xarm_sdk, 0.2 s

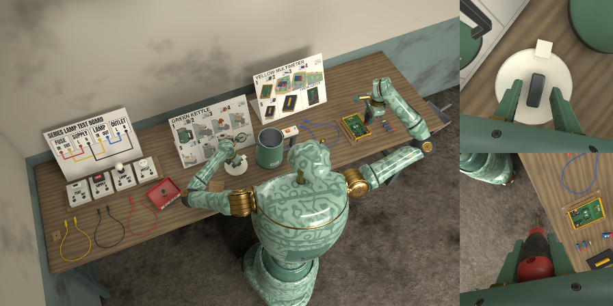R 351 -389 419, 0 0 -100, 100 -2 0, 32. L 450 203 54, 18 -24 -95, -79 -61 1, 40. Base. Camera -588 352 1862, 52 -6 -85, -17 -99 -3
right.set_servo_cartesian([350.5, -389.1, 418.5, 179.9, 0.1, 88.7])
right.set_gripper_position(247)
left.set_servo_cartesian([449.9, 203.3, 54.1, 179.4, -17.5, -52.0])
left.set_gripper_position(310)
base.move(0.0, 0.0, 0.0)

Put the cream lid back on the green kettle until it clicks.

right.set_servo_cartesian([350.4, -389.1, 418.8, 179.9, 0.1, 88.7])
right.set_gripper_position(0)
left.set_servo_cartesian([449.4, 202.7, 37.6, 179.4, -18.0, -52.0])
base.move(0.0, -0.1, 0.0)
